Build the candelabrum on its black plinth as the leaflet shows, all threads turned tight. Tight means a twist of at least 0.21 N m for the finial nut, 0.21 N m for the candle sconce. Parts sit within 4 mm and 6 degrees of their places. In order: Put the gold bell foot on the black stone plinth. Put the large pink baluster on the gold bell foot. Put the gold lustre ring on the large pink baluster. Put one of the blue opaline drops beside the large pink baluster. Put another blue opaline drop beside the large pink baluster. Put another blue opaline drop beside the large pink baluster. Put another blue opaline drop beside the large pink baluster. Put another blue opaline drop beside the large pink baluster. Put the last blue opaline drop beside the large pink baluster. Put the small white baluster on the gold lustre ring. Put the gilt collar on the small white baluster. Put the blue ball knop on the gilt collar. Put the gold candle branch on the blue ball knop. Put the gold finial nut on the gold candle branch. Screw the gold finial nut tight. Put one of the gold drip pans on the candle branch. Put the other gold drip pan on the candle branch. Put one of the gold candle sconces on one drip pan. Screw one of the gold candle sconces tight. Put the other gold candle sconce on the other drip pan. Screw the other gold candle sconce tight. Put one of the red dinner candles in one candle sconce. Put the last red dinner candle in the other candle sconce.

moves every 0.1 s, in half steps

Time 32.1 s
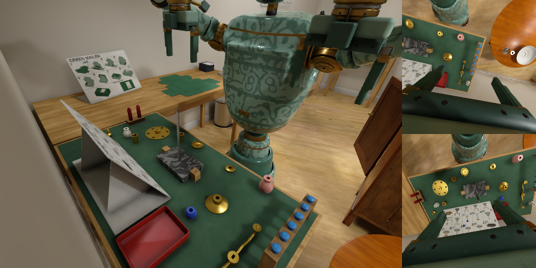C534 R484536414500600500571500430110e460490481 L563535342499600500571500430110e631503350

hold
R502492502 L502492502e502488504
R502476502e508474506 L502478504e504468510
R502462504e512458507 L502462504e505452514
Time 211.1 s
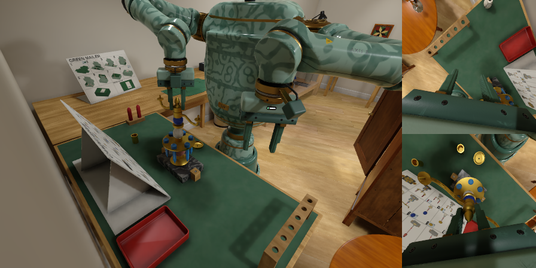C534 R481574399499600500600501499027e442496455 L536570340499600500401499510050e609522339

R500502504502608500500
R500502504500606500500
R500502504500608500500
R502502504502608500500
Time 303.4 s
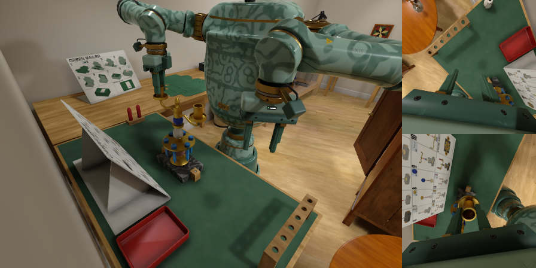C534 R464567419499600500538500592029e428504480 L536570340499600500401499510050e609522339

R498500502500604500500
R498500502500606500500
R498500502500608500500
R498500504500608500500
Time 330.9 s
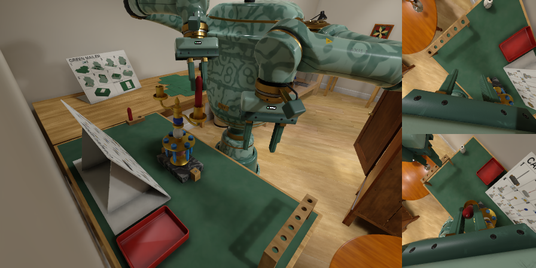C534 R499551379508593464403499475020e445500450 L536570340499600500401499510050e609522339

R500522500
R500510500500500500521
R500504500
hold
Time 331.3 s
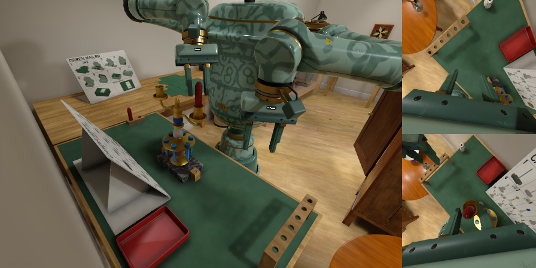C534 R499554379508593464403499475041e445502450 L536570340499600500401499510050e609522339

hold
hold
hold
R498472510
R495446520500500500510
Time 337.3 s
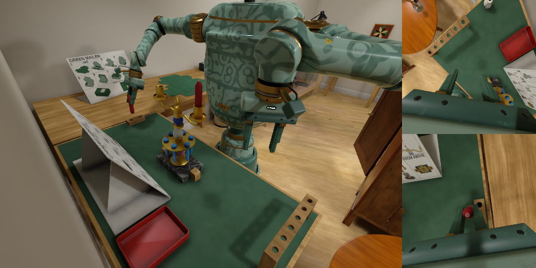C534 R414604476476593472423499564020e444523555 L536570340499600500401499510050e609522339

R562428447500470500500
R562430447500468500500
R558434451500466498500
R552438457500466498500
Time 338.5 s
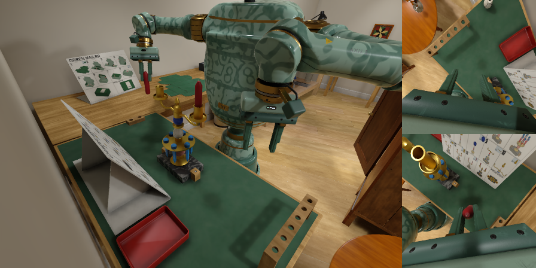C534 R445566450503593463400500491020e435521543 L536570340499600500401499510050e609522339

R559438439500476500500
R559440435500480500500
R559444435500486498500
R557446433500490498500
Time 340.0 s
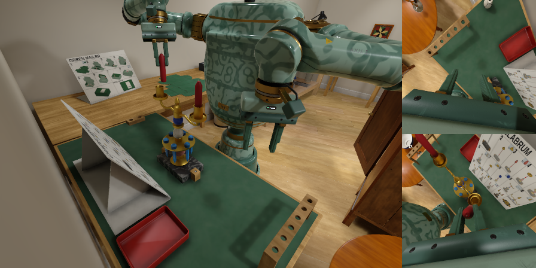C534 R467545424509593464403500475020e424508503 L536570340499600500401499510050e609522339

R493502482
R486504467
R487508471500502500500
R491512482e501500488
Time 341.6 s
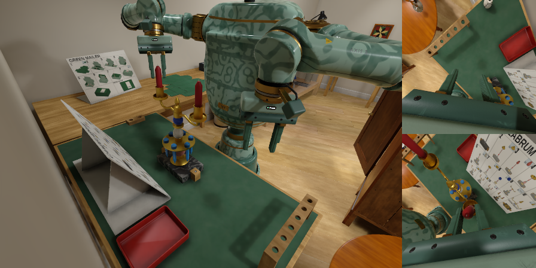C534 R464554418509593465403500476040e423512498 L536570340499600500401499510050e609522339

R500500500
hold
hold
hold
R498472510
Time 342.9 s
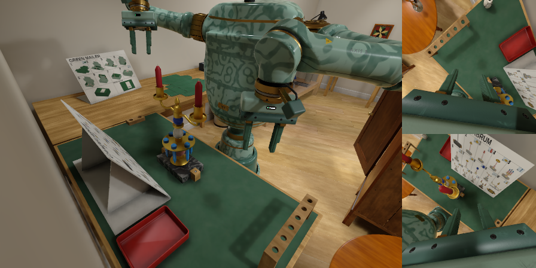C534 R445537437500594465400499499041e427507522 L536570341499600500401499510050e609522339

R442490547504522500500
R463496528502514500500
R485498513
hold
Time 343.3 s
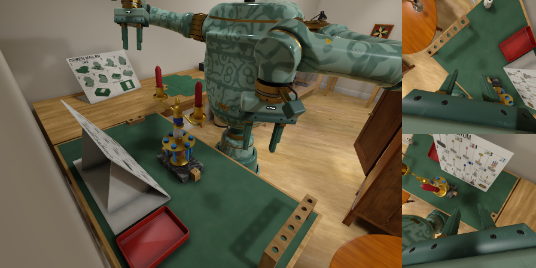C534 R436536444496594466401500510041e429508529 L536570340499600500401499510050e609522339

hold
hold
hold
hold
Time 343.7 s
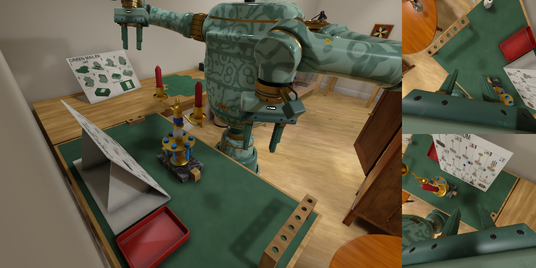C534 R436536444496594467401499510041e429508529 L536570340499600500401499510050e609522339

hold
hold
hold
hold
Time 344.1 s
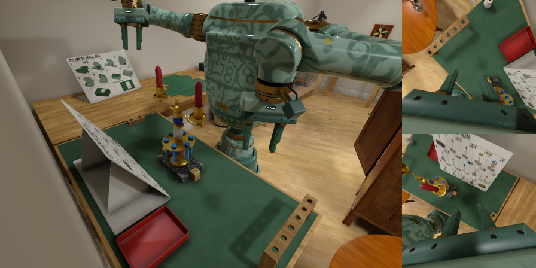C534 R436536444496594467401499510041e429508529 L536570340499600500401499510050e609522339

done
